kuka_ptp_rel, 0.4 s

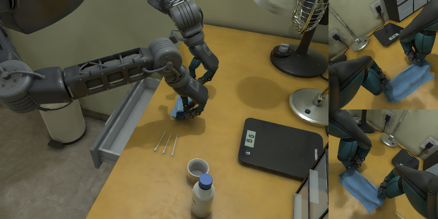R joints 71 31 -69 81 67 -71 27, 633 -102 945, -22 5 -97, 91 37 -19, 0, tips 15 42 125, 22 49 125, 4 51 126, -13 47 122. L joints 60 14 -56 83 36 -91 59, 613 16 947, -18 -11 -98, -98 -10 19, 0, tips 15 -32 124, 22 -46 124, 4 -44 125, -12 -47 122. Torso joints 332. Base. Camera 865 -679 1561, -34 62 -71, 88 48 0

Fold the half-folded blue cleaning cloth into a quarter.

R: PTP_REL {A1 -0.14, A2 0.40, A3 -0.04, A4 1.00, A5 -1.15, A6 0.99, A7 0.52}
L: PTP_REL {A1 0.05, A2 0.28, A3 -0.26, A4 0.54, A5 -0.83, A6 0.38, A7 0.17}
